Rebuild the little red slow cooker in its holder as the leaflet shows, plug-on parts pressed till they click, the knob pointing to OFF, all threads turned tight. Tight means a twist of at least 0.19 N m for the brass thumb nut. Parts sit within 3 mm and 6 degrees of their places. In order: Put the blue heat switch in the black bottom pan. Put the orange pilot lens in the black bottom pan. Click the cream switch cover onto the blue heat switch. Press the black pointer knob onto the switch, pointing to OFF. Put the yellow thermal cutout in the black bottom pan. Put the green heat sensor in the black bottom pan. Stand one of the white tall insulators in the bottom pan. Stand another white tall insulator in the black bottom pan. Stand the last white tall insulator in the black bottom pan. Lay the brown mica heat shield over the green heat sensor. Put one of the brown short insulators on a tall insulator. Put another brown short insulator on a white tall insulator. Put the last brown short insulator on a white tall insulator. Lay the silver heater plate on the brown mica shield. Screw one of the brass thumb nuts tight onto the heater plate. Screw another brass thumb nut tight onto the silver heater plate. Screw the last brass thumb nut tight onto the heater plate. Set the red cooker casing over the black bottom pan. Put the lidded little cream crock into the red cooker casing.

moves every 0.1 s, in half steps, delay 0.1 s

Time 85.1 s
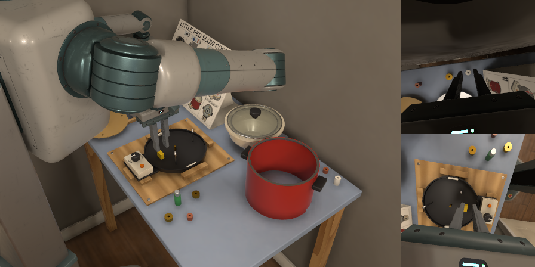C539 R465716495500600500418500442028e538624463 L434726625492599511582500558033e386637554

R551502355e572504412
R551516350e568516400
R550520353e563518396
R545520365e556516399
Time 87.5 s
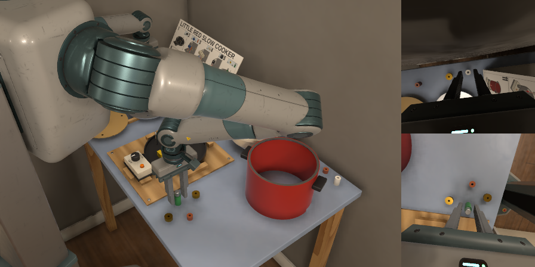C539 R479733455500600500418500442034e554635432 L434726625492599511582500558033e386636554

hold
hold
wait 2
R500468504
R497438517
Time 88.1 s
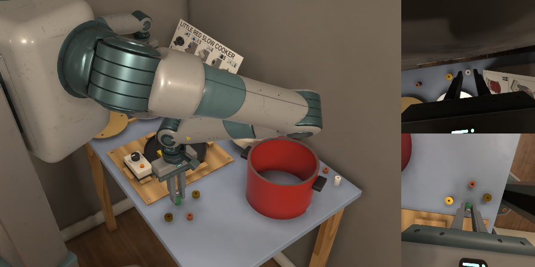C539 R479733455500600500418500442019e554634432 L434726625492599511582500558033e386636554

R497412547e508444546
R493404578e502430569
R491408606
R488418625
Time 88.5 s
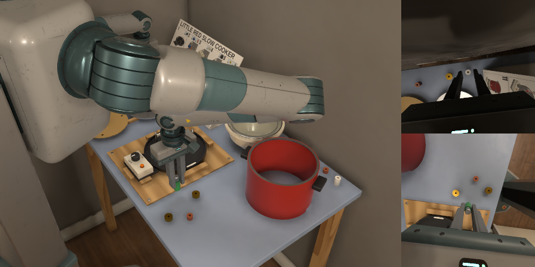C539 R479720463500600500418500442020e555628437 L434726625492599511582500558033e386637554

R486430635
R486442640
R486458644e457454583
R485480647e451468579
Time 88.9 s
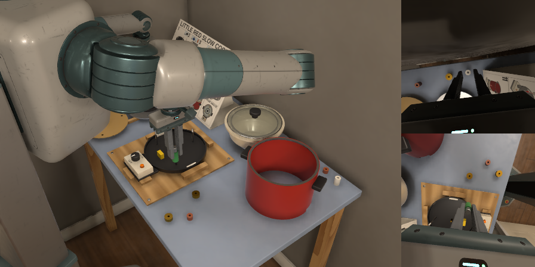C539 R477710484500600499418500442019e552618450 L434726625492599511582500558033e386637554

R487512641
R488540630
R491562597
R495572561
